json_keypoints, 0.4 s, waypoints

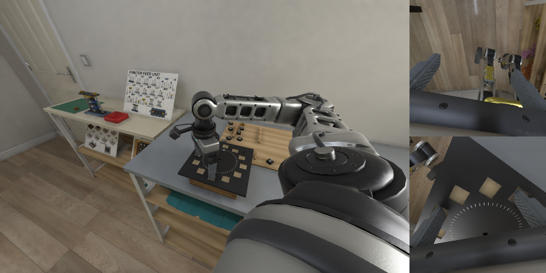R 322 -320 86, 0 -1 -100, 90 -43 0, 107. L 360 279 317, 0 0 -100, 0 -100 0, 110. Base. Head -49 34. Camera 98 -67 428, 54 -62 -57, -75 -66 0
{"right": {"points": [322.5, -318.7, 205.6, 264.9, -292.4, 85.5, 379.6, -347.6, 85.8]}, "left": {"points": [359.9, 279.4, 437.1, 359.9, 214.4, 317.1, 359.8, 344.4, 317.2]}, "base": [0.0, 0.0, 0.000], "head": [-0.851, 0.601]}

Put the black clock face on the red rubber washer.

{"right": {"points": [322.8, -318.3, 185.9, 271.0, -295.5, 65.8, 373.7, -344.9, 66.1]}, "left": {"points": [359.7, 279.3, 437.0, 359.8, 214.3, 317.0, 359.6, 344.3, 317.1]}}
